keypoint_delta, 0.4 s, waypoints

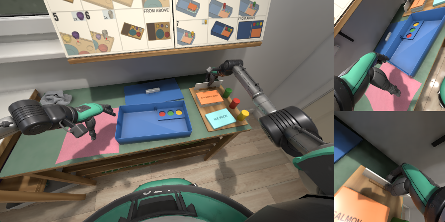R 269 508 590, 0 100 1, -20 -1 98, 0, tips 15 38 124, 23 52 126, 6 53 125, -10 41 58, -21 40 53. L -248 424 238, 0 100 0, -37 0 -93, 96, tips 15 12 123, 21 -106 124, 4 -106 125, -13 -107 122, -28 -104 102. Base. Head -8 49. Camera 567, 1 81 59, 100 -1 0

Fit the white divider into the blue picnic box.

R498461496501500499501500499t502515494i498490496m499493496r500501498l500501498 L500500500 B500500500 E499499
